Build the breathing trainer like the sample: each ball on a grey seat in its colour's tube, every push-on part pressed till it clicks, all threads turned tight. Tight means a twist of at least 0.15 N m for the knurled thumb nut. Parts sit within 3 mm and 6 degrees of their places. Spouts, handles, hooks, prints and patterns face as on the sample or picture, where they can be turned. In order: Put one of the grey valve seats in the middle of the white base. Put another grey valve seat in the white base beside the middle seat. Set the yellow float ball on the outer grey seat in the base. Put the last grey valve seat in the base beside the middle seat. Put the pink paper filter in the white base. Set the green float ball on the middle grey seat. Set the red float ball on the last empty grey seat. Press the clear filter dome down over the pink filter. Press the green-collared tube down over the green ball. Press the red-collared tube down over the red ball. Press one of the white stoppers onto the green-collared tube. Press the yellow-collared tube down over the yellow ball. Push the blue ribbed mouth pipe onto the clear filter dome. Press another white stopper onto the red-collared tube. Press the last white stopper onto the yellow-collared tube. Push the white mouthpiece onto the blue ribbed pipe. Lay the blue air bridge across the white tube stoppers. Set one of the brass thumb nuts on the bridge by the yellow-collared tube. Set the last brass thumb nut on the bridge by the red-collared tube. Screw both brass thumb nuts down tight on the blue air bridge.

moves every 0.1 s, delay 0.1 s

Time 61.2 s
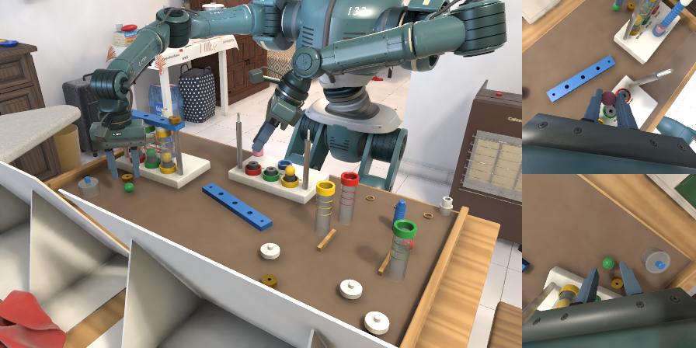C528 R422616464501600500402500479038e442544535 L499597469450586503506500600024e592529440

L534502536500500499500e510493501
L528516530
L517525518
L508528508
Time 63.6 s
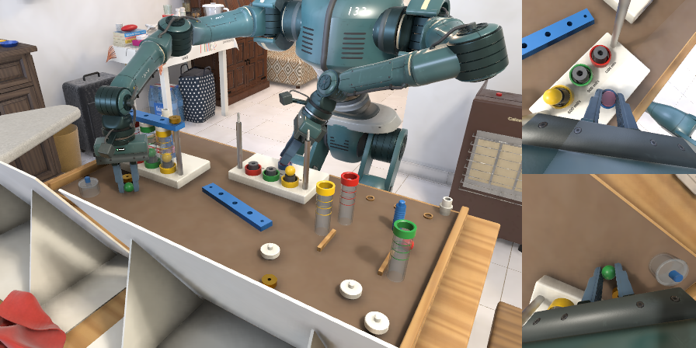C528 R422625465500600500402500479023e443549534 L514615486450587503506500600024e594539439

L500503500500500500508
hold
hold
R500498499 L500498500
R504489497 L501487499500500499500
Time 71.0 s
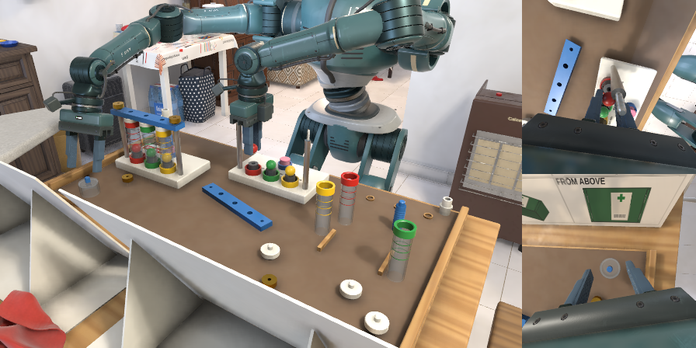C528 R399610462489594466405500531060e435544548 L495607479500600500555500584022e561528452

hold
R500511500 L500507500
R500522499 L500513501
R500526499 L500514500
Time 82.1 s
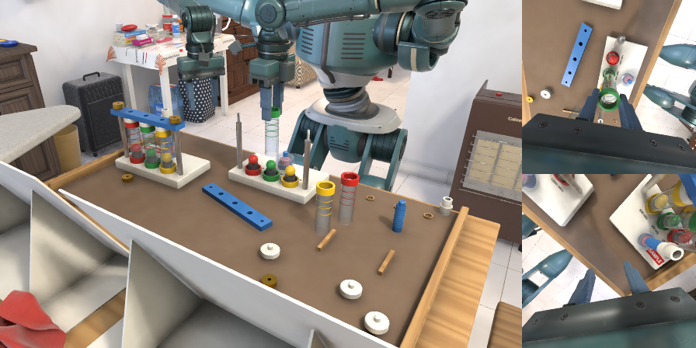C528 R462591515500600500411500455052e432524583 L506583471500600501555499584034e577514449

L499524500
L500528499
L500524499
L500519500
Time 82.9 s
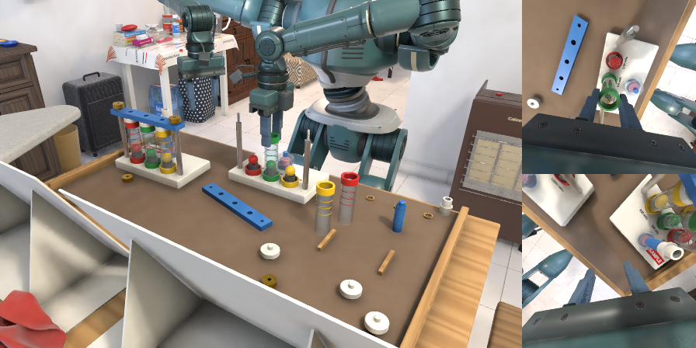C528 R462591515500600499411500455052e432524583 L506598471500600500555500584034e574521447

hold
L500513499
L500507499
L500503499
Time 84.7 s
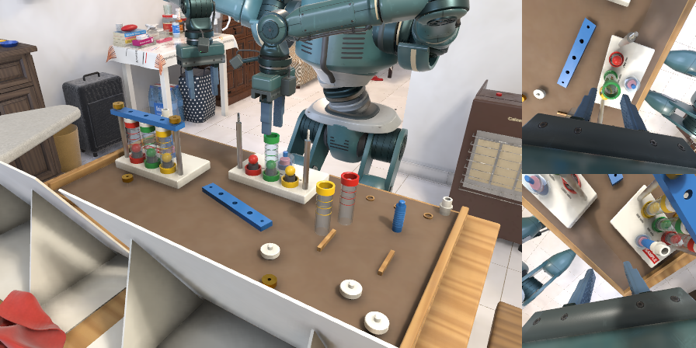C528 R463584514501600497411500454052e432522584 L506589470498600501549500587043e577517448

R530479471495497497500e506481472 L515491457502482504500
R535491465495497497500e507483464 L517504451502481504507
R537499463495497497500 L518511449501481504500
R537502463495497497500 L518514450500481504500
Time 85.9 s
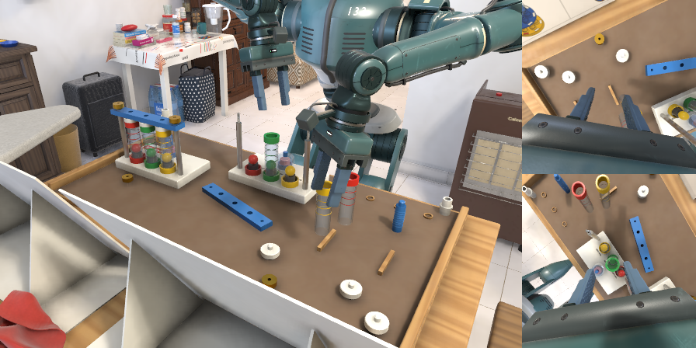C528 R509576469517596476419500442052e449511539 L529597406481598492463500593050e607527440

R537503464495497496500e525504469 L517513451497482504500
R537502464495497496500 L517514451497482504500
R537502464495498496500 L517514450497481504500
R537504464495497496500 L517516451497481503500
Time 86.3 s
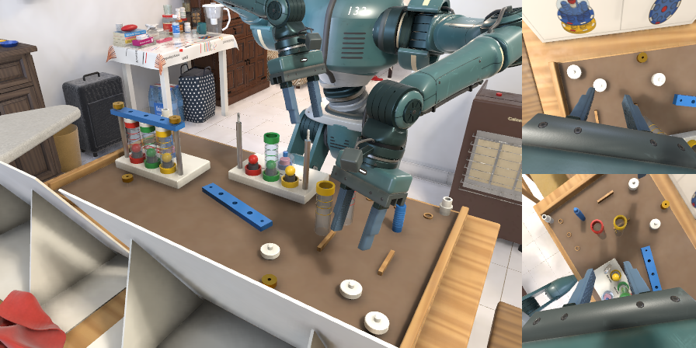C528 R526577454523593471421501439052e460513524 L537603385479596483438500579050e607533439

R536507464494497497500 L516518454497481503500
R532514467494497497500 L512522462497483503500
R527525472495497496500 L508526475497486502500
R518532480496498496500 L503522487498491501500
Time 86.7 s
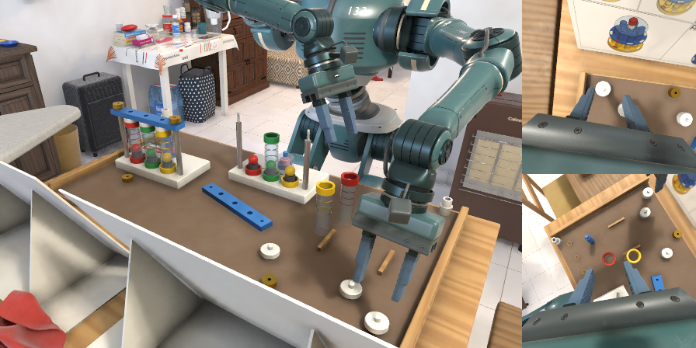C528 R542582439530589466424500435052e473520513 L544612367480595474420500560050e601541438

R509532490496498497500
R502523497 L499501500499499500500
R500511500
L500500500
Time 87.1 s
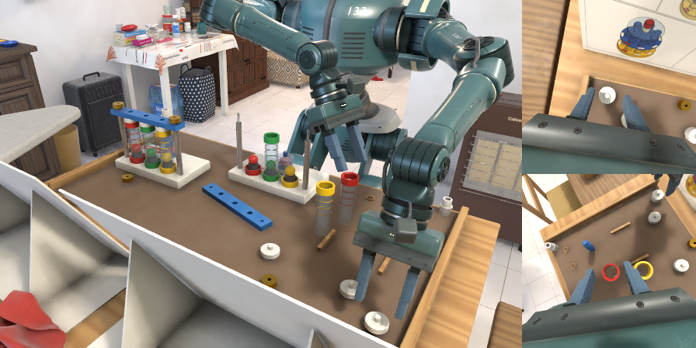C528 R545593435534586463426500433052e476529508 L544616365482594471416500555050e598544438

hold
hold
hold
R499508500 L500509500
R499516500 L500516500
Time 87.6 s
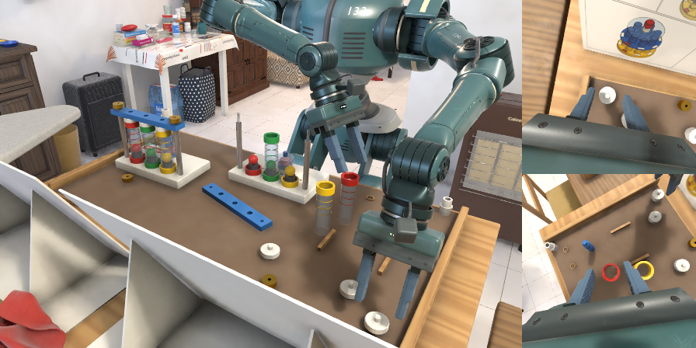C528 R545593435534586463425500433052e476529508 L544616365482594471416500555050e598544438

R499518500 L500518500
R500514500 L500514500
R500510501 L499510501
R500507500 L499507500
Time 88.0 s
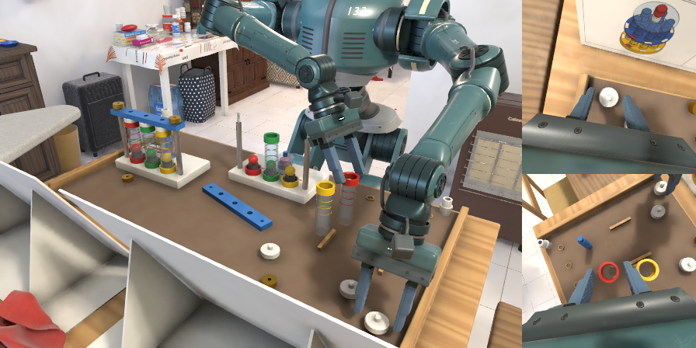C528 R545600435534586463425500433052e476533508 L544623365482594471416500555050e597548438

hold
R500501500
hold
R500500500500500500460 L501500500500500499460
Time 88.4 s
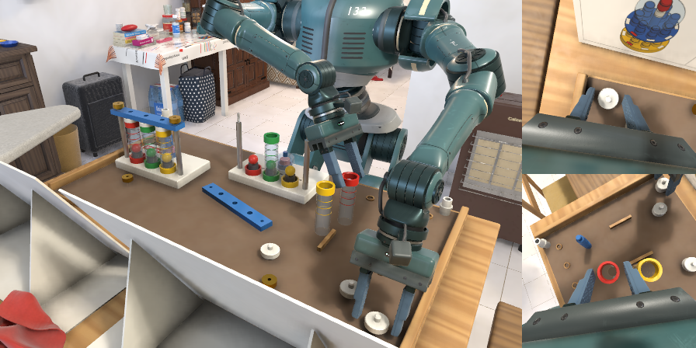C528 R545602435534586463425500433052e476534507 L544625365482594471416500555050e596550439

R500500500500500500460 L501500500500500499460
R500500500500500500460 L500500500500500500460
R500500500500500500460 L500500500500500500460
R500500500500500500465
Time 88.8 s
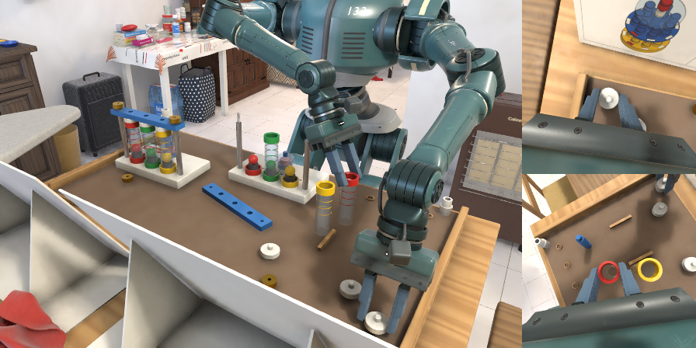C528 R545602435534586463425500433035e476534507 L544625365482594471416501555035e596549439

hold
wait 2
R500486500
R500471500500499500500
R500459500500498500500
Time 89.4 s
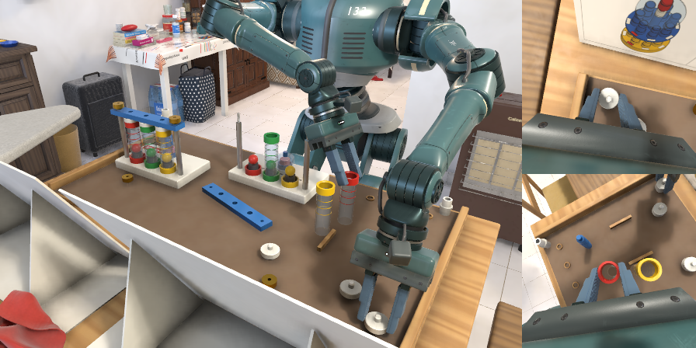C528 R545600435534586463425500433034e476533508 L544625365482594471416501555034e596549439

R500453500500498500500
R500448500500497500500e501476506
R500446500500497500500
R500446500500497500500
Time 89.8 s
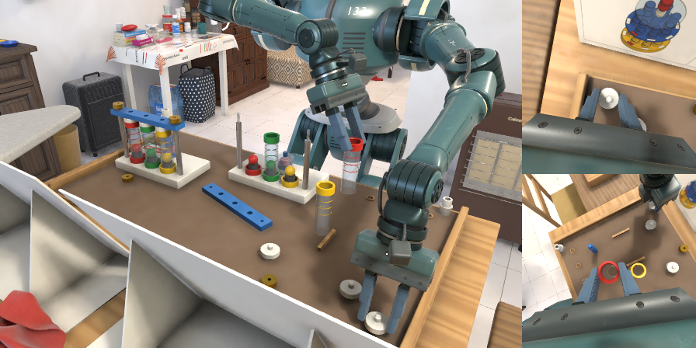C528 R545580435535586464428500431034e476524510 L544625365482594471416501555034e596549439

R499447500
R492448500500498500500
R483452500500497500500
R468464501500497499500
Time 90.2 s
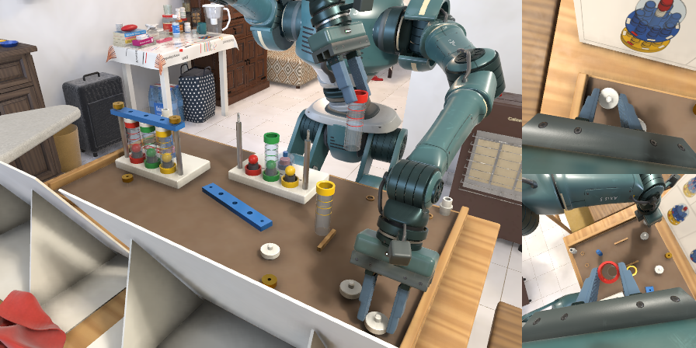C528 R544556435536586465430500428034e477515513 L544625365482594471416501555034e596549439

R456478501500497499500
R449490501500497500500
R447498502
R448502508501498500500
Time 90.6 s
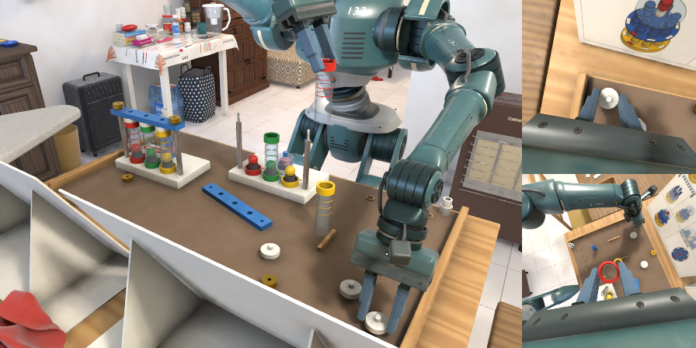C528 R529545435538586466434500425034e469514518 L544625365482594471416501555034e596549439

R450502516501497500500
R458502528500497500500
R468502539500497500500e465501536
R479502547500497500500
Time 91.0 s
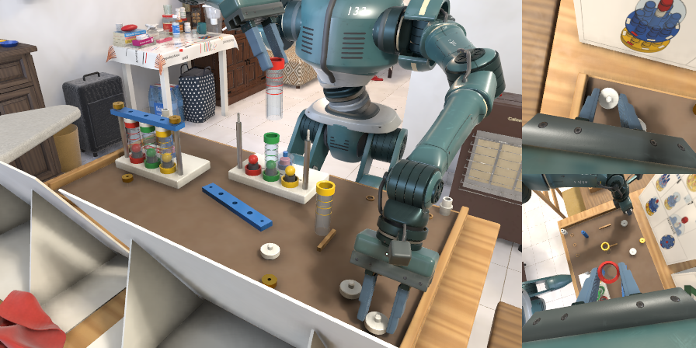C528 R505545442540586468437500422034e455517527 L544625365482594471416501555034e596549439

R487503550
R492507551501497500500
R493513550501497500500
R494526542501497500500
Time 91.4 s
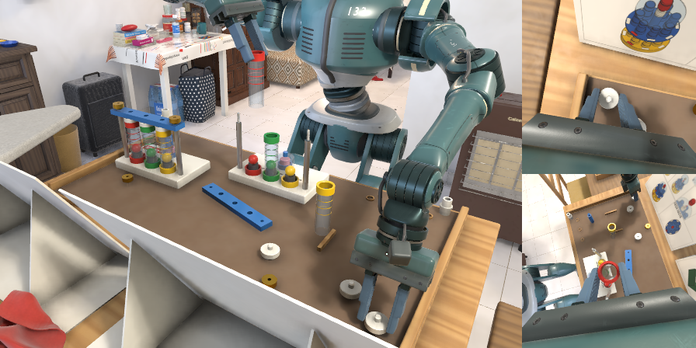C528 R498547464541586469440500420034e441519545 L544625365482594471416501555034e596550439

R496539531501497500500
R498548517501497500500 L500500500
R499549507500497500500e493519507
R500542501
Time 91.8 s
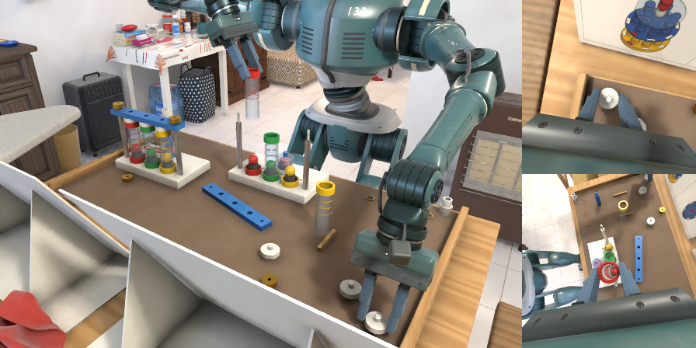C528 R496560477542586471443500418034e434527557 L544625365482594471416501555034e596549438

R501532500500499500500
R500518500
R500506500
R500500500
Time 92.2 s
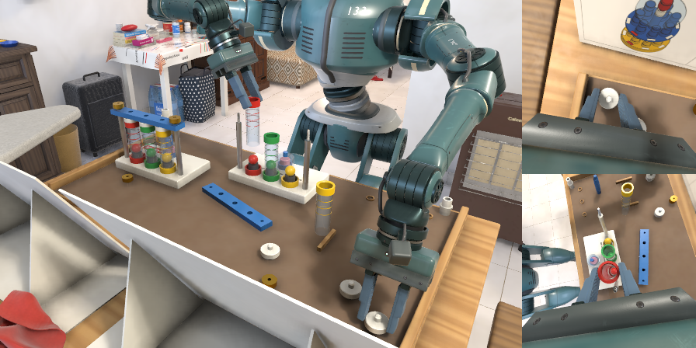C528 R496577478543586472445500416034e433533557 L544625365482594471416501555034e596549439

hold
R500501500
R500506500
R500512500500500501500
R500513500
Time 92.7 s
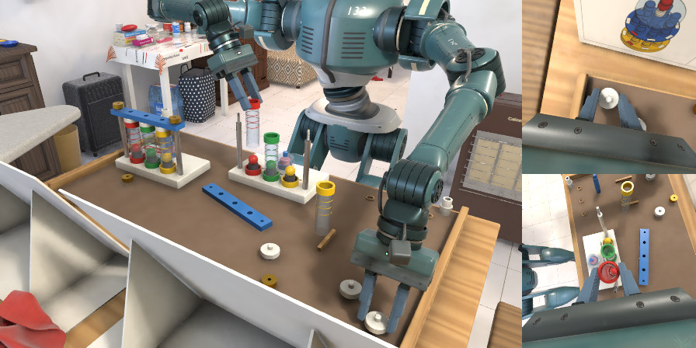C528 R496578478543586472445500416034e433533557 L544625365482594471416501555034e596549439

R500513500
R500520500
R500527500
R500526500
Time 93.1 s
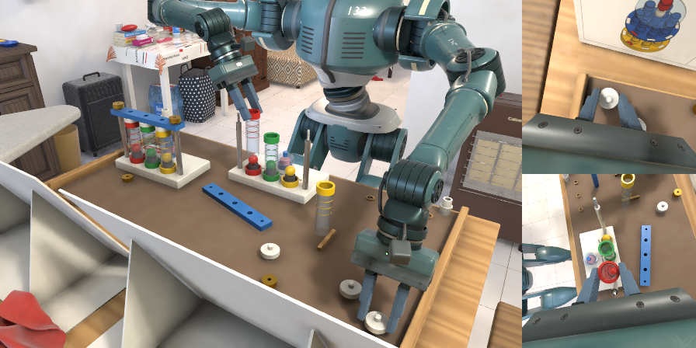C528 R496585478542586472445500416034e432536556 L544625365482594471416501555034e596549439

R500521500
R501517499
R501516499e501503497
R502513499 Le499498500
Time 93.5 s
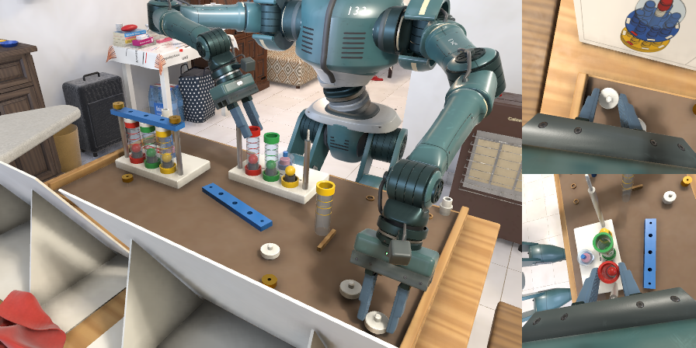C528 R496595478542586472445500416034e432541556 L544625365482594471416501555034e596549439

R502517499
hold
hold
R501511499
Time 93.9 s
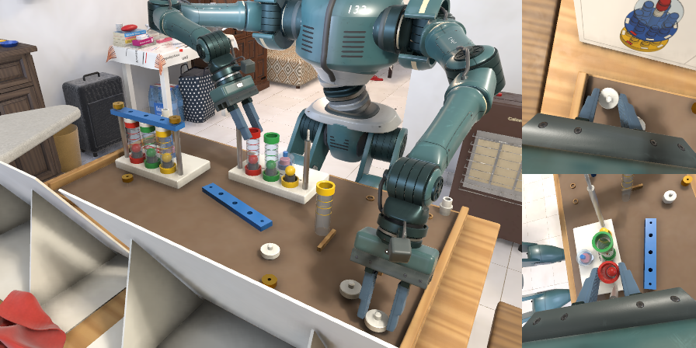C528 R496595478542586471445499417034e432539556 L544624365482594471416501555034e595549439

R500505500
R500501500
R500499500
R500498500
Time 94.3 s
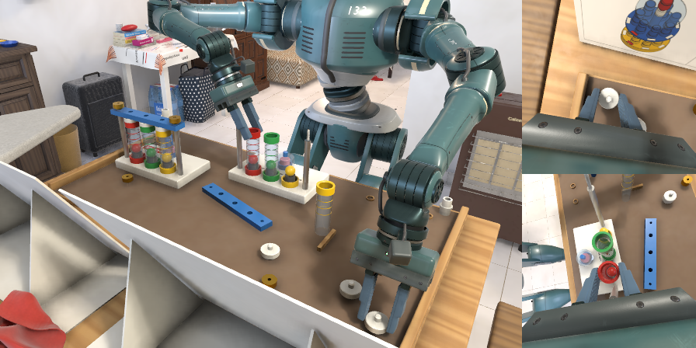C528 R496595478542586472445500417034e432540556 L544625365482594471416501555034e596549439

hold
hold
R499498500501499500510 L500500500
R499498500501499500509
R500499501
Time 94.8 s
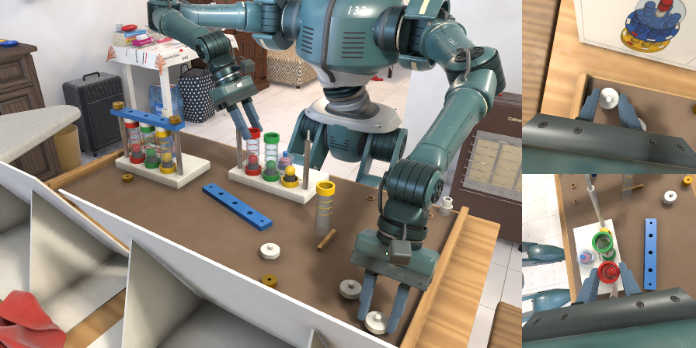C528 R496595478543586472445500416040e432540556 L544625365482594471416501555034e595549439

hold
R500494500501501501500 L498494503
R500483500501502503500 L495481507
R497471500503503505500 L490473517
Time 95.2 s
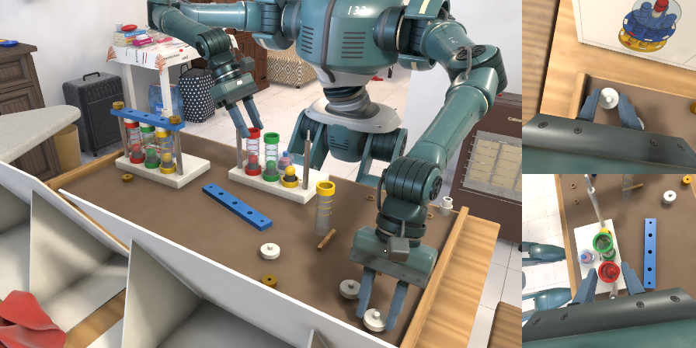C528 R496593478541587473445500417043e432539556 L543623366482594471416501555034e596548438

R492464501506505508500 L482474531
R482463501508506510500 L475478541
R472466501509507511500 L472481545
R463472501510507512500 L472483546e497477503
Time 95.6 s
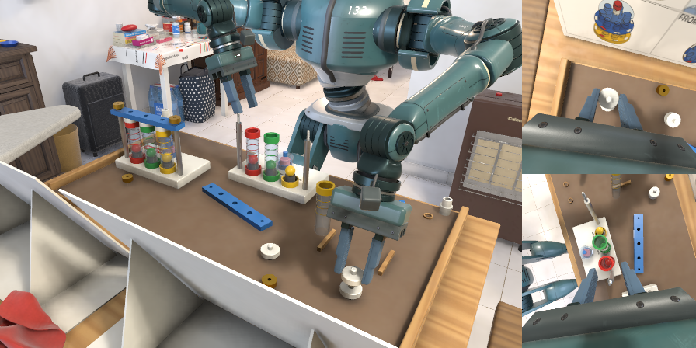C528 R490578478528594478439500421043e434529554 L535612380482594471416501555034e601537438

R458479501510507512500 L471484546e493476505
R456487502510507511500 L471484546
R456493502509507510500 L472484547
R463502501509506509500 L474484548
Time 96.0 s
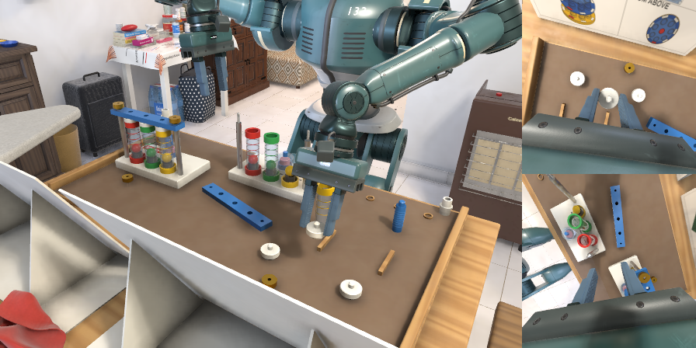C528 R472569479510599490430500428043e437521553 L522604400482594471416501555034e599527440

R476511500507505507500 L478484549
R488514500505503505500e503498494 L482484550
R495508500 L485484551
L489483553
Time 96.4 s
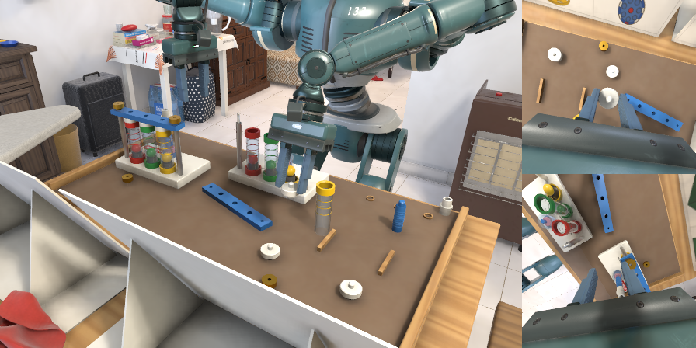C528 R462573479501600500426500433043e438520550 L513597421482594471416501555034e594519443

L491484554e490479511
L493484553e488479512
L494484553e486481513
L493484553e485481514
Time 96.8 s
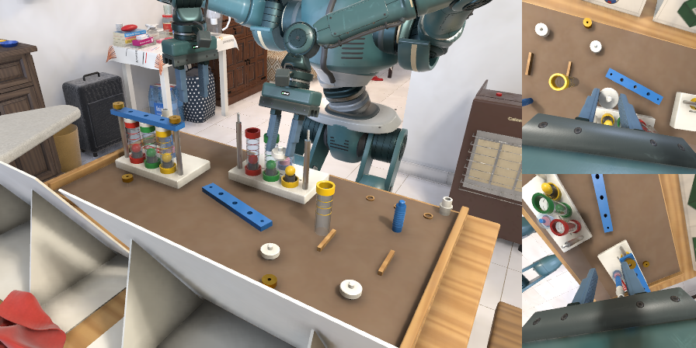C528 R462573479500600500426500433043e438520550 L509590445482594471416501555034e589510448

L493486553
L494489548
L495494539
L497498525
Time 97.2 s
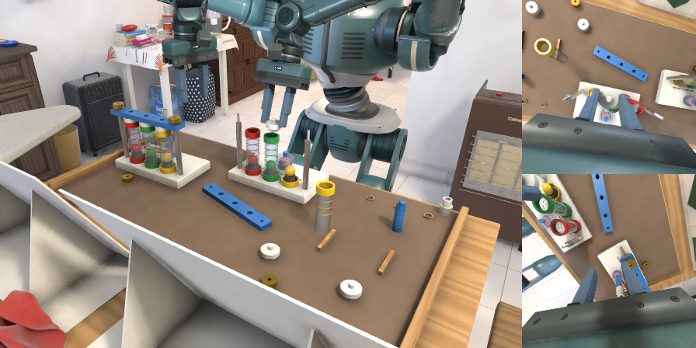C528 R462573479500600499426500432043e438520550 L506584464482594471416501555034e581503454

L498499511
hold
L500500499
hold
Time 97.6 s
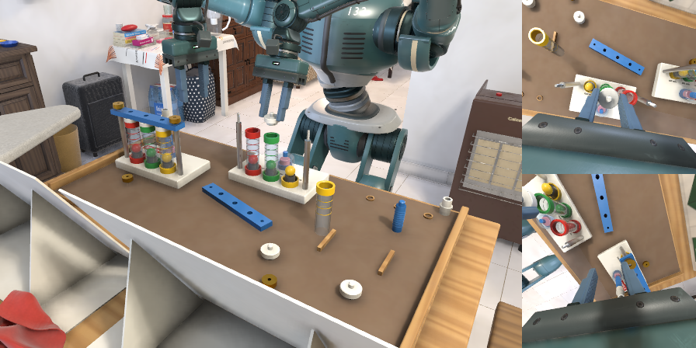C528 R462573479500600499426500432043e438520550 L505583471482594472416501555034e578501456

hold
L500507500
L500514499
L499514499
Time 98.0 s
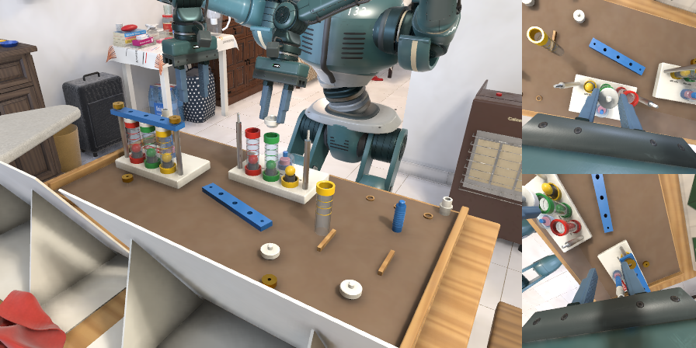C528 R462573479500600499426500432043e438520550 L506586471482594472416501555034e577502456

L499511499
L500510500
L500510500
L500511500
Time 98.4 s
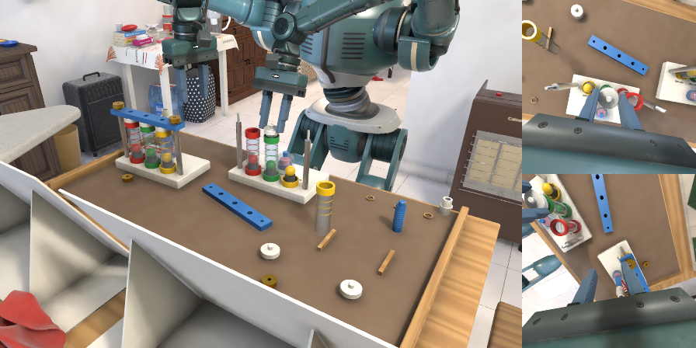C528 R462573479500600499426500432043e438520550 L505591470482594472416501555034e575504455

L499511499
L499513498
L499516497
L499517497501500500500
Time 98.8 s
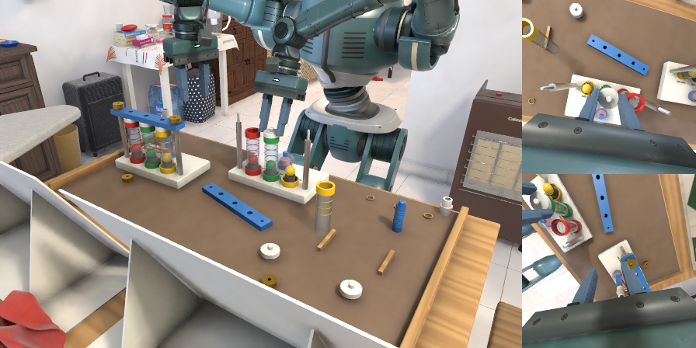C528 R463573479500600499426500432043e438520550 L505592470481594471416501555034e574506455

L499516498
L500511498e497502500
L500505499
L500502500
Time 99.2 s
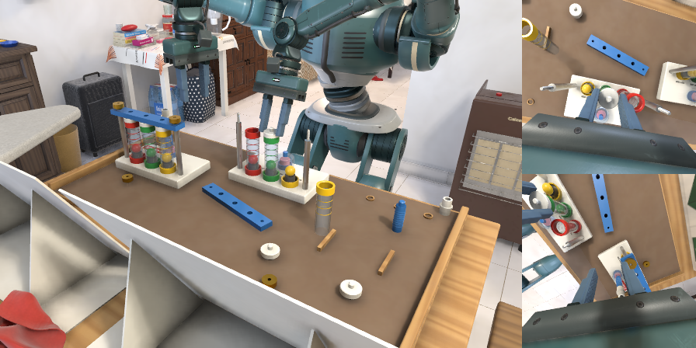C528 R463573479500600499426500432043e438520550 L505592470481594471416500555034e574505455

L500499500
hold
hold
L500499500500500500510
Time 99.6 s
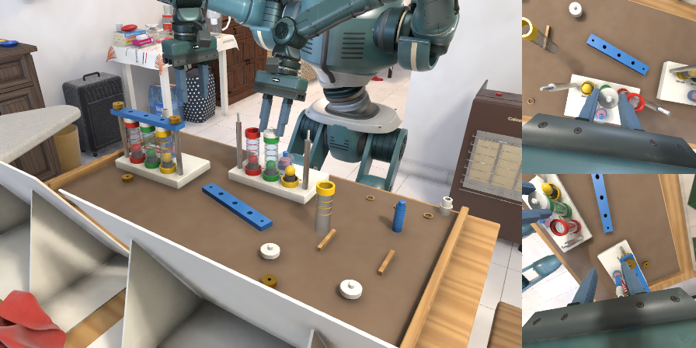C528 R462573479500600499426500433043e438520550 L505592470481594472416500555034e575505455

L500499500500500500509
hold
hold
L501498500
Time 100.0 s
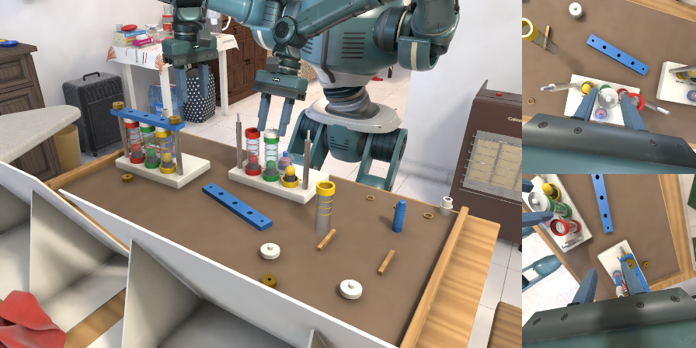C528 R462573479500600499426500432043e438520550 L505592470481594472416500555043e575505455

L501486500501500499500
R502501499500500500507 L502473499502500498500
R510503493498500499500 L508467491503500498500
R520505485497500497500 L516471481504500498500
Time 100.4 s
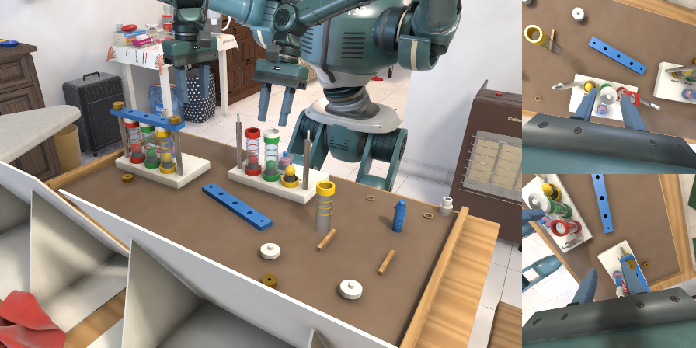C528 R463574478501600499426500433048e438520550 L506584470483595473416500555043e577503455

R529507477496500496500 L524487469504500497500
R535509472494500495500 L530504462505500497491
R538511470493500495500 L533515459505500496500e537516485
R539511470494500494500 L534519460505500496500e535516488
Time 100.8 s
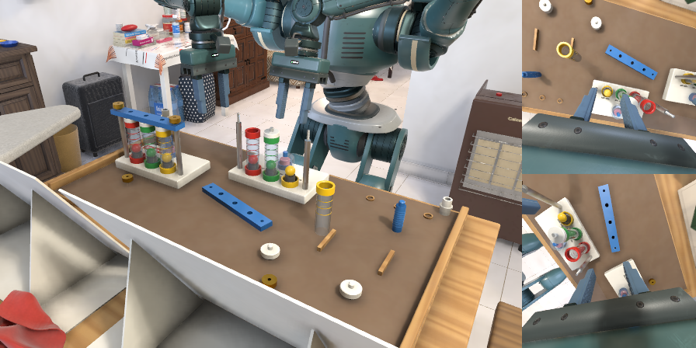C528 R476577468507599492426500433050e441522542 L517580456487597480416500555038e593504450

R540510470494500494500 L536520463505500497500
R540510470493500494500 L539521466505500497500
R540510469493500494500 L542521471504500496500
R539510469493500494500 L545521476504500496500
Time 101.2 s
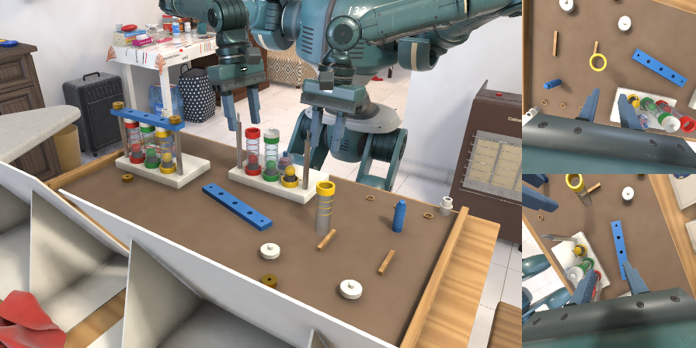C528 R494582455516597483426500433050e448526531 L534589440491599488417499555034e609513445

R539510470493500494500e520508477 L547520481505500497500
R539510470493500494500 L549520484505500497500e540525503
R540511470493500494500 L549520486504500497500
R540510470493500494500 L546521487504500497500e536523508
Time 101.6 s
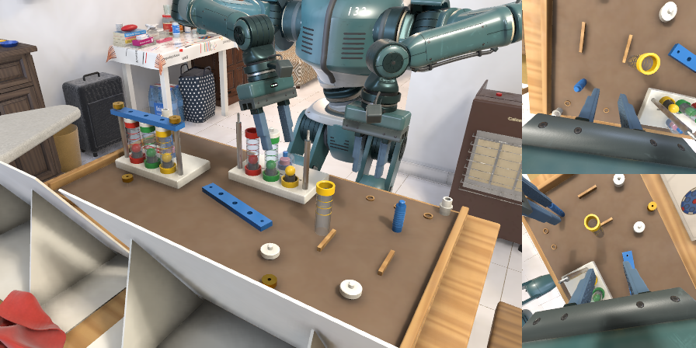C528 R511586442524593474426500433050e457530521 L555598432496600495417499555034e627522446

R538510471494500495500 L537520489504500497500e528523507
R535511472494500495500 L527517492503500497500
R529512478494500495500 L515510496
R521511484495500496500
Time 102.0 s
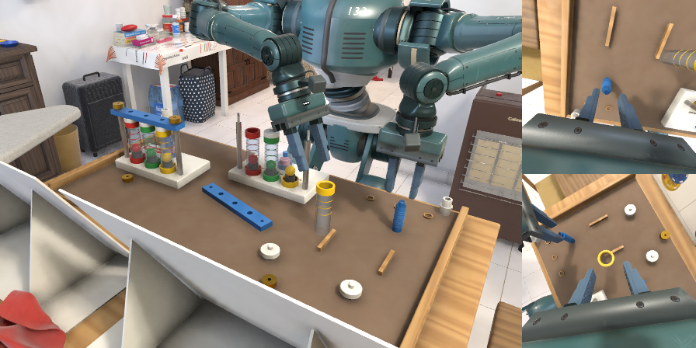C528 R528591429532588466426501433050e468536511 L570606428500600500417500555034e639531449

R511507491
hold
hold
hold
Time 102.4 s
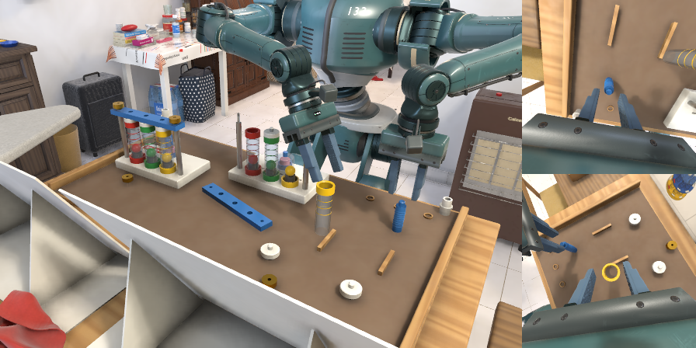C528 R532593426534586463426500433050e472539509 L570606428500600500417500555034e640532449

hold
R499508500500501500500 L500511500500499500500
R499516500 L501522500
R500518500 L501525499
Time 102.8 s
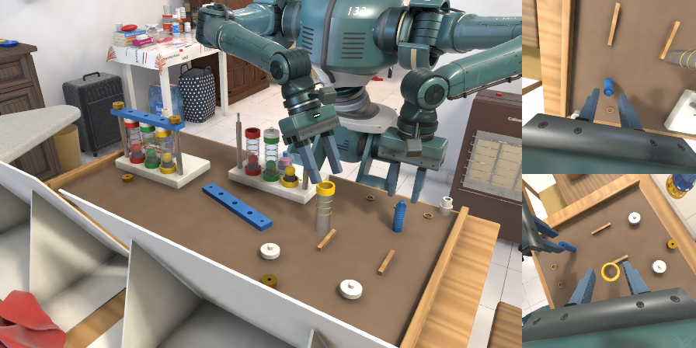C528 R532595426534586462426500433050e472540509 L570609429500600500416500555034e639532449

R500514500 L500521499
R500510500 L500515500e496510497
R500507500 L500508500e500509499
R500504500 L500503500
